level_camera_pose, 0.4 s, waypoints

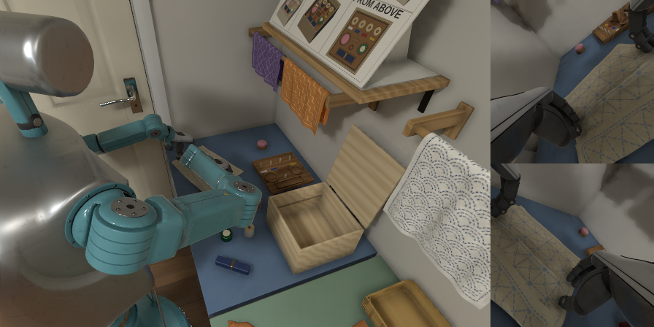R -87 792 782, 1 100 1, 71 -2 71, 29, tips 15 26 124, 21 71 126, 4 69 126. L -232 794 932, 1 100 1, -70 1 -71, 4, tips 16 -41 121, 20 -57 123, 4 -61 123. Base. Camera 807, 1 67 75, 100 -2 0
R478698446501600501571498571029t500500500i500500500m500500500 L442698483501600501430501429004t500500500i500500500m500500500 B500500500

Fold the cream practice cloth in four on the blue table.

R478699445501600501571499571032t501497501i500496500m500499500 L442699483501600500430501429004t500501501i501501501m500503501
